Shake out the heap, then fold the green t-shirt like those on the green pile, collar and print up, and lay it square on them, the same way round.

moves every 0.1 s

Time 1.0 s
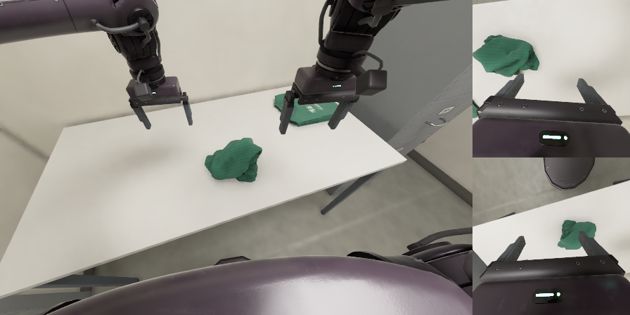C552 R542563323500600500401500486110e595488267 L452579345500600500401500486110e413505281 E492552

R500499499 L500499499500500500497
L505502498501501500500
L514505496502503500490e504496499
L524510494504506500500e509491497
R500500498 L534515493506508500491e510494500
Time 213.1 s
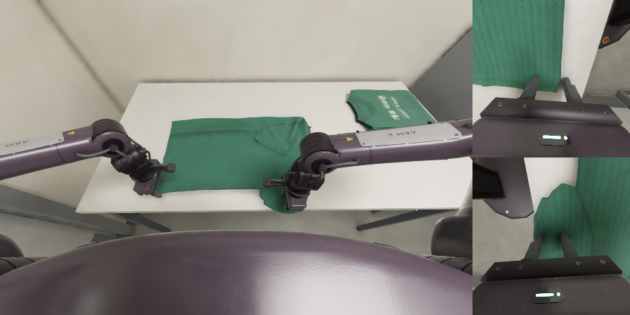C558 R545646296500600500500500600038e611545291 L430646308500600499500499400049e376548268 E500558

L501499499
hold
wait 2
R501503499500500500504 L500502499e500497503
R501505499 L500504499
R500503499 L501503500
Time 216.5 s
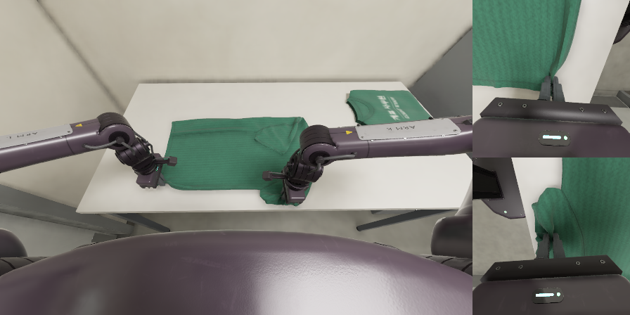C558 R545644302500600499499501600007e611544292 L430646314500600498500498400003e378548272 E500558

R500474508e499483499 L500488504497500500500
R500473511498500500500 L500487505497500500500
R499474513497500500500 L500488506496500500500
R499476516497500500500e494484503 L500489508496500500500e509491513
R500479519497500500500e491480504 L500491509495500500500e509489515
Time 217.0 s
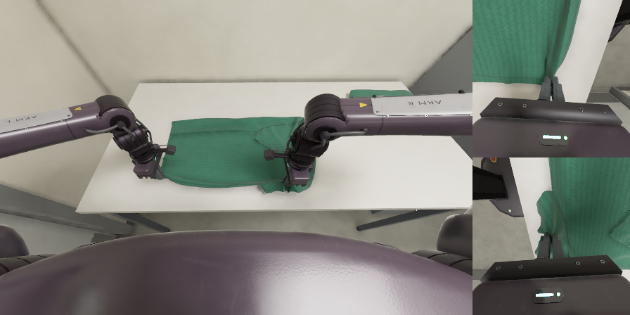C558 R545630310500600494500506600005e610535291 L429640319500600491500491400003e380545276 E500558

R500481520497500500500e490482505 L500492509495500500500e510491515
R499483522497500500500e488483506 L500493509495500500500e511492516
R500485523498500500500e486482507 L500494509495500501500e513492516
R500486525498500500500e486486507 L500495510496500501500e512493517
R500488526498500500500 L501496510496500500500e512493515
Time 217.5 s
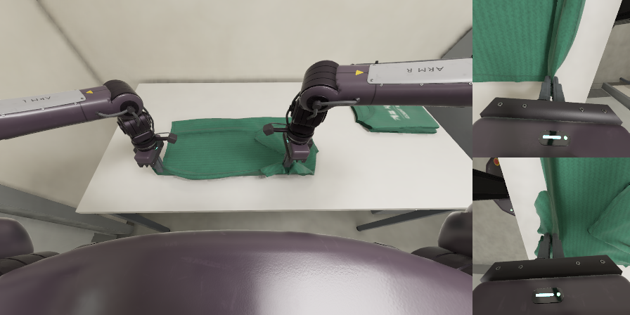C558 R545621323500599489500511599005e604525294 L429637324500598482500482402003e386540284 E500558

R500491526498500500500 L501497510495500500500e515493517
R500494527498500500500 L500497510495500500500e516494517
R500497527498500500500 L500498511496500500500e516494516
R500501527 L500499510495500500500e516496516
R500505527499500500500 L500500510495500500500e518498517
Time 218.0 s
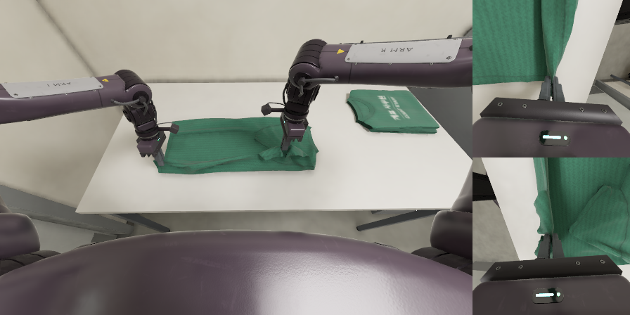C558 R544620339500599485500515599005e595524299 L429636330500596472500472404003e393537292 E500558

R500508526498500500500 L500502509495500500500e520497517
R500511525498500500500 L500502509496500500500e520498516
R500513524499500500500 L500502509496500500500e521500516
R501515523499500500500 L500503508495500500500e523502517
R501517521499500500500 L500505508496500501500e521505515
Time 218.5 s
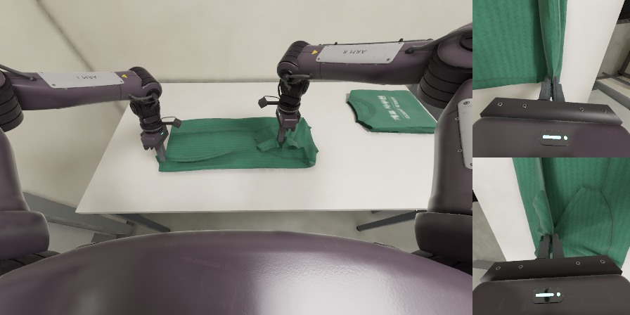C558 R544627353500598481500519598005e583529307 L429638336500593464500464407003e403536300 E500558

R501520519499499500500 L501507507497500501500e519507513
R500523516 L500508505497500500500
R500523513500500500500 L500508505498500500500
R500519509 L500507503498500500500
R501514505500500500500 L501504501
